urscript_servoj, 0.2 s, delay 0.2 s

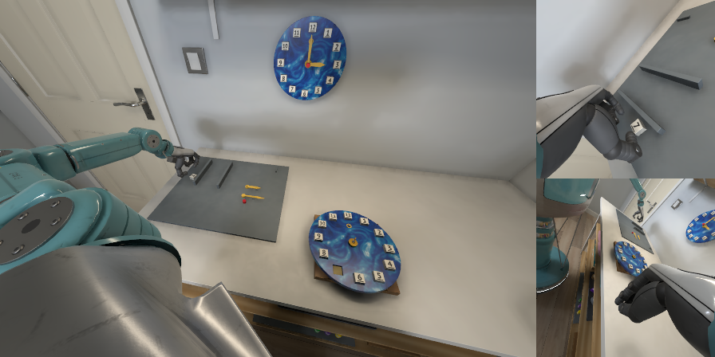R joints 88 58 -73 91 116 -78 -61, 502 -261 143, 0 0 -100, 0 100 0, 0, tips 11 43 121, 22 48 125, 3 51 126. L joints 112 116 -113 88 87 -40 -2, 313 697 43, -1 0 -100, -91 -42 1, 23, tips 16 -20 107, 17 -73 107, 7 -43 74. Torso joints 241. Base. Head 47 41. Camera 153 62 503, 52 55 -66, 73 -68 0
servoj([1.5414, 1.0191, -1.2691, 1.5799, 2.0188, -1.3579, -1.0572]) # right
rq_move(255) # right
set_thumb([0.011, 0.043, 0.121]) # right
set_index([0.022, 0.048, 0.125]) # right
set_middle([0.003, 0.051, 0.126]) # right
servoj([1.9495, 2.0215, -1.9795, 1.5423, 1.5133, -0.6954, -0.0364]) # left
rq_move(193) # left
set_thumb([0.016, -0.020, 0.107]) # left
set_index([0.017, -0.073, 0.107]) # left
set_middle([0.007, -0.043, 0.074]) # left
set_torso([0.241])
set_base([0.000, 0.000, 0.0000])
set_head([0.8186, 0.7148])

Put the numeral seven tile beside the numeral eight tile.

servoj([1.5415, 1.0181, -1.2690, 1.5815, 2.0182, -1.3570, -1.0551]) # right
set_thumb([0.010, 0.042, 0.121]) # right
set_index([0.022, 0.047, 0.125]) # right
set_middle([0.003, 0.050, 0.126]) # right
servoj([1.9500, 2.0217, -1.9945, 1.5454, 1.5064, -0.6729, -0.0293]) # left
rq_move(196) # left
set_thumb([0.017, -0.023, 0.107]) # left
set_index([0.017, -0.071, 0.108]) # left
